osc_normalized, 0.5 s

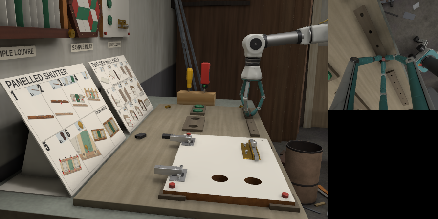R 173 -629 39, 0 0 -100, -16 99 0, 10, tips 0 -11 199, 11 6 199, -10 6 199. Base. Camera 890 503 360, -28 -93 -23, -96 29 1

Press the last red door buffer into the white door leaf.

[-0.001, 0.004, -0.034, 0.000, 0.000, 0.000, 1.00, 0.000, 0.000, 0.000, 0.000, 0.000, 0.000, 0.000, 0.000, 0.000, 0.000, 0.000, 0.000]
